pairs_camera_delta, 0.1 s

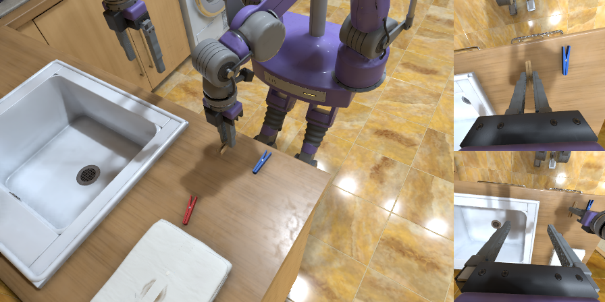R -181 -201 716, 10 58 81, 82 41 -40, 80. L 3 -27 794, 10 58 81, 78 46 -42, 13. Camera 674, -10 -58 -81

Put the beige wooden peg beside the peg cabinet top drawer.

R: position x=+0 y=+0 z=+0 | L: position x=-5 y=-7 z=+10 rotation rx=-0.4 ry=-2.3 rz=-3.2 grip=-13
